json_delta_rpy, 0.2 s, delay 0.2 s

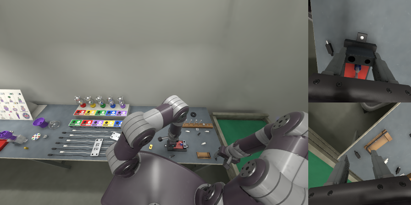R 326 -300 131, 0 1 -100, 18 98 1, 50. L 319 23 51, 0 0 -100, 93 37 0, 58. Base. Camera 13 29 869, 60 26 -76, 39 -92 0

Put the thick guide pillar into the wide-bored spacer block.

{"right": {"position": {"x": 31.5, "y": 21.4, "z": 8.7}, "rotation": {"roll": 0.0, "pitch": 0.0, "yaw": 3.9}}, "left": {"position": {"x": 0.2, "y": 0.4, "z": 21.6}, "grip": 0.89}}
